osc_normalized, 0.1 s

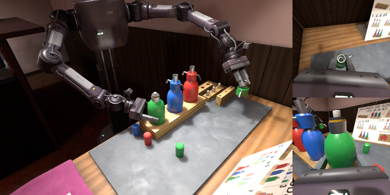R 635 60 103, 63 75 -21, 77 -64 0, 79. L 741 462 190, 68 -1 -73, -2 -100 0, 24. Base. Camera 1194 -212 585, -79 31 -53, 42 91 -8

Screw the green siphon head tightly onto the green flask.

[0.000, 0.000, 0.000, 0.000, 0.000, 0.000, -0.13, -0.021, -0.085, 0.092, 0.001, 0.000, -0.109, 0.78, 0.000, 0.000, 0.000]
